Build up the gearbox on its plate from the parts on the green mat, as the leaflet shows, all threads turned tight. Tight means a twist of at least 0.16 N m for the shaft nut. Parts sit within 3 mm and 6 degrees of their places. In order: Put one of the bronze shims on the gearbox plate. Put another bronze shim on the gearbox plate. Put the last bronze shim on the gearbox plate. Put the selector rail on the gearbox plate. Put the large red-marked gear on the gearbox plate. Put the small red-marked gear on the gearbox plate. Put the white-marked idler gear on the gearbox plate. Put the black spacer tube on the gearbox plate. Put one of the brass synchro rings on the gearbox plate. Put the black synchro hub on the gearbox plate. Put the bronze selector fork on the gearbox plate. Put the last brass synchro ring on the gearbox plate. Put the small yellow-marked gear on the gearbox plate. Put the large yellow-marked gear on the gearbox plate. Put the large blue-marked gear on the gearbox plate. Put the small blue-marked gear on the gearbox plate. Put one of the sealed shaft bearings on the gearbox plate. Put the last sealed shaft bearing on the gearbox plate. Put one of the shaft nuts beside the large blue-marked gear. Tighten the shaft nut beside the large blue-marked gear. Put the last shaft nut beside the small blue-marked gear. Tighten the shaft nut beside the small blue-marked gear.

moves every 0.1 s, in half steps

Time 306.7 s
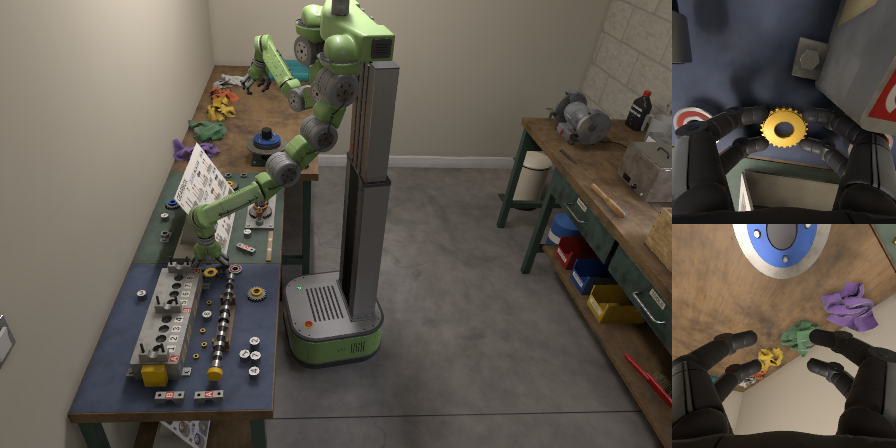C535 R410723821476593528425500434052t519466634i518534633m482534634r482466634e470703754 L398804588500600500403500477033t519525631i518476630m482476630r482525631e461714623

Li500514493m500514493r500485493
Lt500491496i500512495
Li500511496m500512496r500485493
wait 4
L503496500
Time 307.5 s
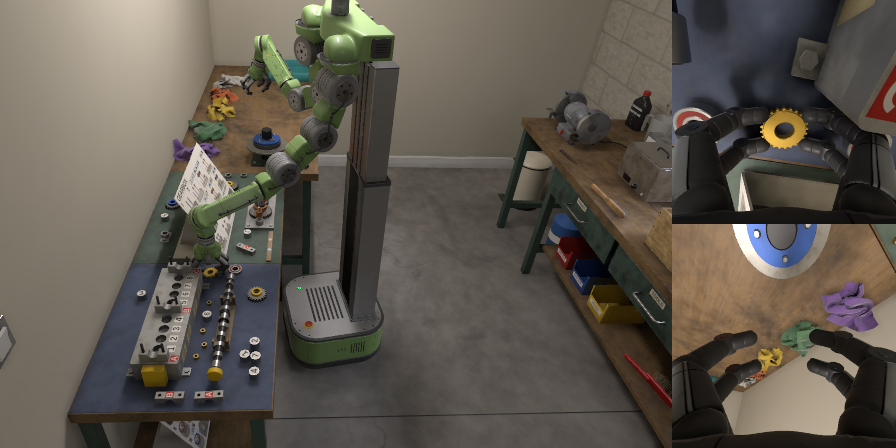C535 R410723821476593528425500434052t519466634i518534633m482534634r482466634e470703754 L398804588500600500403500477031t519525631i518477629m482477629r482525631e461714623

L503492500
L500486500
L500482500
L501486501
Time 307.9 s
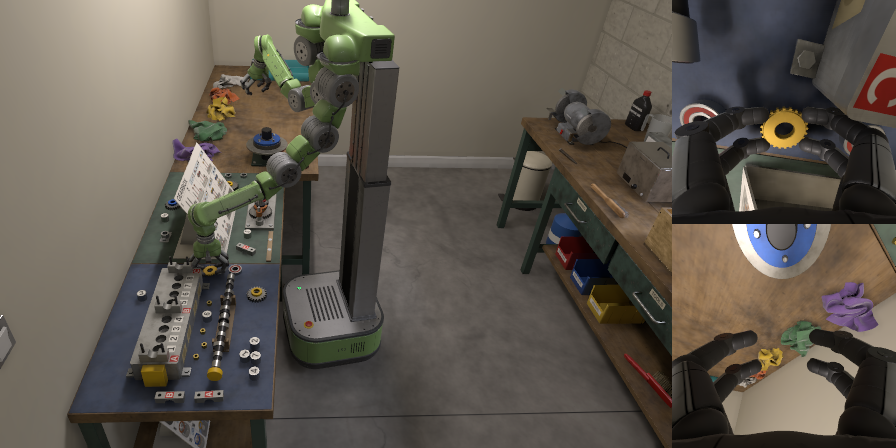C535 R410723821476593528425500434052t519466634i518534633m482534634r482466634e470703754 L398802588500600500403500477031t519525631i518477629m482477629r482525631e462714623

hold
L503498500t500491495i500511497m500511497r500484492
hold
L503496500
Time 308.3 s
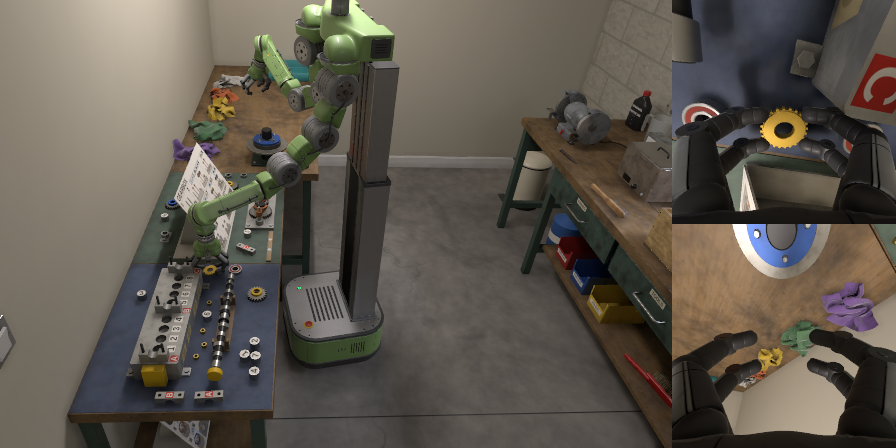C535 R410723821476593528425500434052t519466634i518534633m482534634r482466634e470703754 L398801588500600500403500477031t519524630i518477629m482477630r482525631e462714623

L506488500
L510476502
L517456504499502501500
L525440507
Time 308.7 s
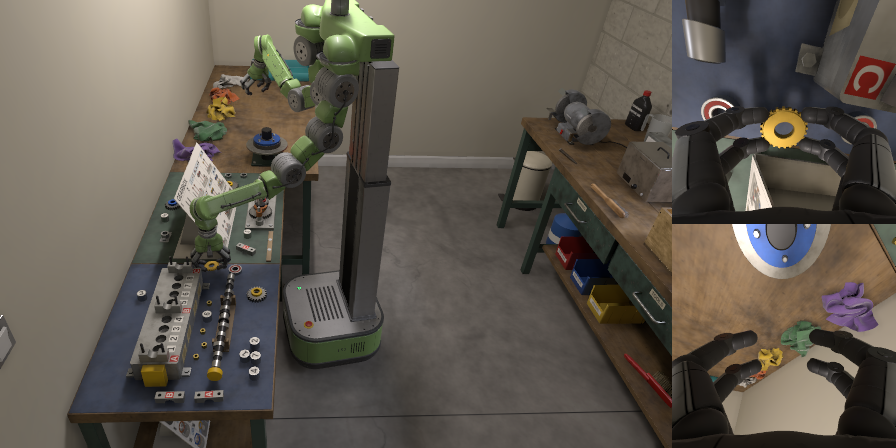C535 R410723821476593528425500434052t519466634i518534633m482534634r482466634e470703754 L400795589499600499402499478031t519524630i518477630m482477630r482525631e466715625

L535424514497500500500
L540414523
L545410535497500497500
L546414548497502497500
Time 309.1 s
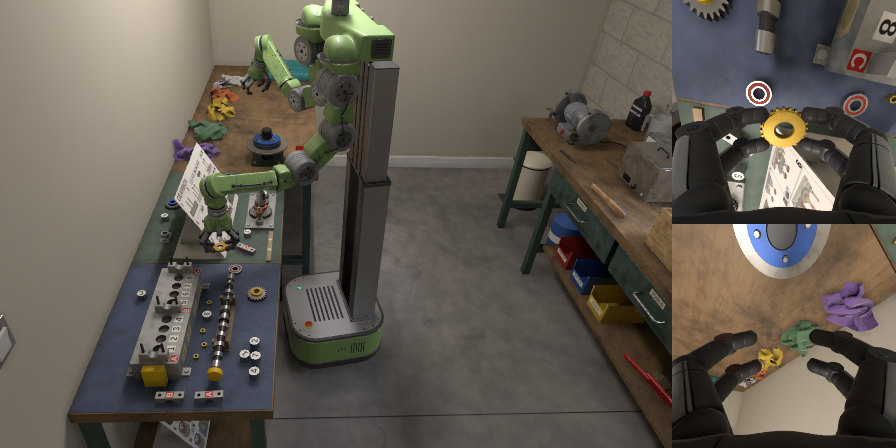C535 R410723821476593528425500434052t519466634i518534633m482534634r482466634e470703754 L409777595499600497403499478031t519524630i518477630m482477630r482525631e476716631

L546428566
L544442581499500499500
L541456593
Re500502500 L536466599500500497500e548488535
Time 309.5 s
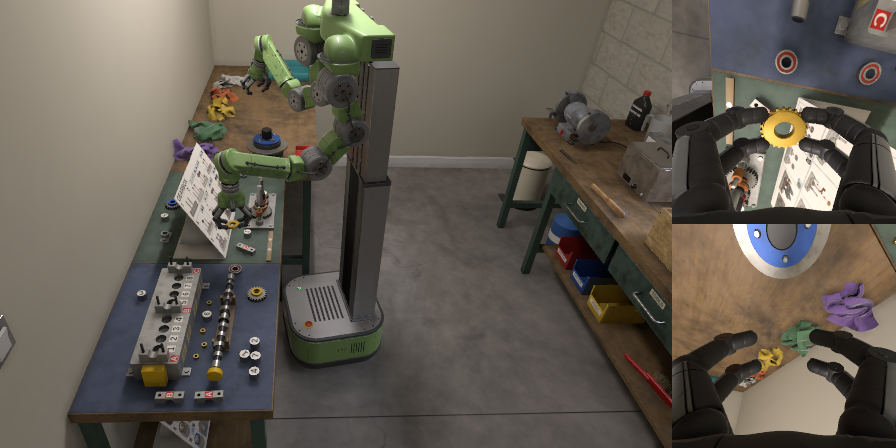C535 R410723821476593528425500434052t519466634i518534633m482534634r482466634e470703754 L418765612499600495402498478031t519524630i518477630m482477630r482525631e488716640

L532472603
L529474606
L526478606504500499500t499491495m501512496r501484491
L523478606
